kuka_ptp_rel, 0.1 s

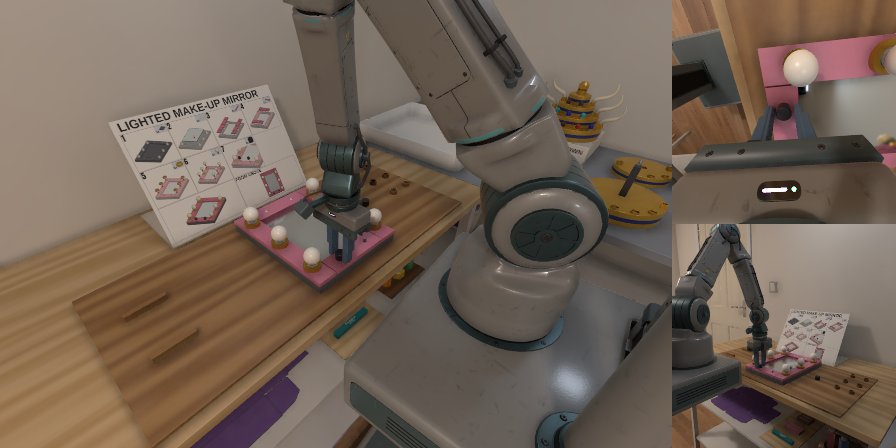R joints -24 35 -32 142 69 19 24, 369 -24 55, 1 1 -100, 100 -9 1, 29. Torso joints 540. Base. Camera 19 410 534, 52 -62 -59, -77 -64 0

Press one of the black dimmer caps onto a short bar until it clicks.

PTP_REL {A1 -0.84, A2 -0.52, A3 -1.04, A4 0.09, A5 -1.34, A6 0.52, A7 1.22}
GRIP(35.8)
